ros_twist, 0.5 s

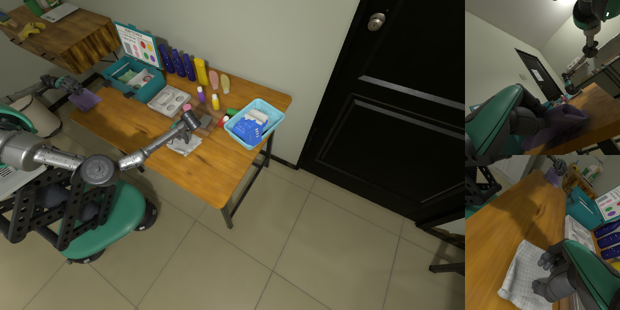R 460 -500 745, 1 0 -100, 19 98 0, 28, tips 15 26 124, 21 68 125, 4 68 126, -12 69 122, -28 70 109. L 452 191 769, 11 -85 -52, -7 51 -86, 0, tips 15 -38 126, 21 -53 126, 2 -51 126, -13 -47 122, -28 -49 110. Base. Camera 98 -1014 1528, 42 30 -86, 47 -88 -7

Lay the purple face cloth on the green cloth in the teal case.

right_twist: {linear: {x: 0.000, y: 0.000, z: 0.000}, angular: {x: 0.00, y: 0.00, z: 0.00}}
right_gripper: {position: 0.028}
right_thumb: {thumb_x: 0.000, thumb_y: 0.000, thumb_z: 0.000}
right_index: {index_x: 0.000, index_y: 0.000, index_z: 0.000}
right_middle: {middle_x: 0.000, middle_y: 0.000, middle_z: 0.000}
right_ring: {ring_x: 0.000, ring_y: 0.000, ring_z: 0.000}
right_little: {little_x: 0.000, little_y: 0.000, little_z: 0.000}
left_twist: {linear: {x: 0.008, y: -0.033, z: 0.087}, angular: {x: 0.44, y: 0.08, z: 0.13}}
left_gripper: {position: 0.000}
left_thumb: {thumb_x: 0.000, thumb_y: 0.000, thumb_z: 0.000}
left_index: {index_x: 0.000, index_y: 0.000, index_z: 0.000}
left_middle: {middle_x: 0.000, middle_y: 0.000, middle_z: 0.000}
left_ring: {ring_x: 0.000, ring_y: 0.000, ring_z: 0.000}
left_little: {little_x: 0.000, little_y: 0.000, little_z: 0.000}
cmd_vel: {linear: {x: 0.000, y: 0.000}, angular: {z: 0.000}}
